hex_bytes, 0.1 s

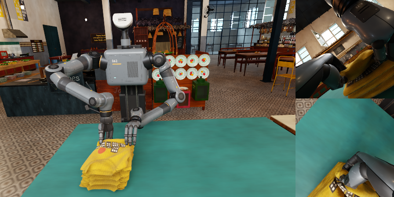R -250 484 758, -4 64 -76, 4 77 64, 4, tips 18 37 123, 25 58 125, 6 57 125, -13 52 121. L -112 485 748, -6 72 -69, 5 70 72, 1, tips 12 -41 122, 25 -58 125, 6 -59 126, -13 -51 121. Base. Camera 1367, -1 32 95, 100 3 0

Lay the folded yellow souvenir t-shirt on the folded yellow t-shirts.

800800800800800800FFF800800800800800800800800800800800800800800800800800800FFB800800800800800800800800800800800800800800800
